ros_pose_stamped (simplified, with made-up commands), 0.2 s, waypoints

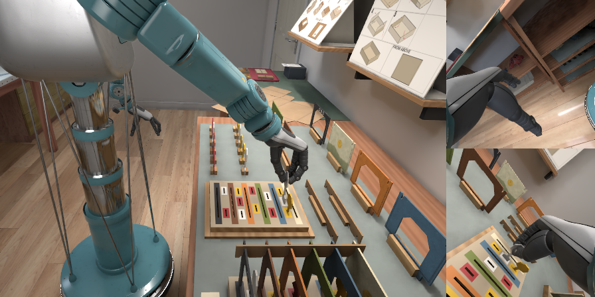R 497 -407 938, 7 -10 -99, 100 0 7, 0, tips 15 39 124, 21 55 125, 4 52 125. L 144 310 718, -1 0 -100, -100 0 1, 96, tips 15 12 123, 21 -106 124, 4 -106 125. Base. Camera 211 -911 1317, 21 85 -49, 98 -21 5
right_pose: {position: {x: 0.4968, y: -0.4066, z: 0.9381}, orientation: {x: 0.706, y: 0.706, z: -0.012, w: 0.060}}
right_gripper: {position: 0.0000}
right_thumb: {thumb_x: 0.0153, thumb_y: 0.0387, thumb_z: 0.1243}
right_index: {index_x: 0.0209, index_y: 0.0547, index_z: 0.1252}
right_middle: {middle_x: 0.0036, middle_y: 0.0522, middle_z: 0.1253}
left_pose: {position: {x: 0.1444, y: 0.3097, z: 0.7175}, orientation: {x: 0.707, y: -0.707, z: -0.004, w: 0.004}}
left_gripper: {position: 0.0960}
left_thumb: {thumb_x: 0.0152, thumb_y: 0.0120, thumb_z: 0.1231}
left_index: {index_x: 0.0212, index_y: -0.1057, index_z: 0.1242}
left_middle: {middle_x: 0.0041, middle_y: -0.1062, middle_z: 0.1253}
base: {forward: 0.0000, left: 0.0000, turn_left: 0.000}

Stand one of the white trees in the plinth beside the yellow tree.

right_pose: {position: {x: 0.4964, y: -0.4116, z: 0.9366}, orientation: {x: 0.708, y: 0.705, z: 0.017, w: 0.038}}
right_thumb: {thumb_x: 0.0153, thumb_y: 0.0412, thumb_z: 0.1236}
right_index: {index_x: 0.0206, index_y: 0.0541, index_z: 0.1253}
right_middle: {middle_x: 0.0038, middle_y: 0.0508, middle_z: 0.1246}
left_pose: {position: {x: 0.1444, y: 0.3097, z: 0.7176}, orientation: {x: 0.707, y: -0.707, z: 0.000, w: 0.000}}
base: {forward: 0.0000, left: -0.0001, turn_left: 0.000}
